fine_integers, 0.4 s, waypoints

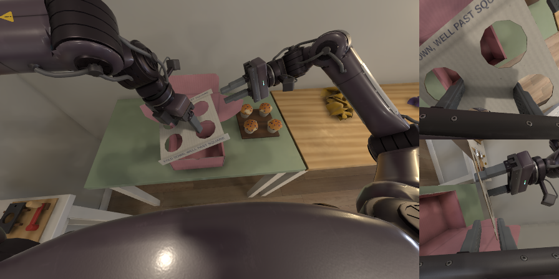R 466 -93 355, -13 93 -34, 15 36 92, 26. L 398 34 305, 4 -34 -94, -54 -80 27, 75. Base. Head -6 57. Camera 126 -7 645, 53 -5 -84, -10 -100 0
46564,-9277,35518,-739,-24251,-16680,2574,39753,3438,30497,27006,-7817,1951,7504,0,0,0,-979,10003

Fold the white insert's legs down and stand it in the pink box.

50732,-8616,35703,1626,-25094,-17363,2574,39707,3424,30525,27007,-7809,1962,6532,-1,5,1,-974,10004
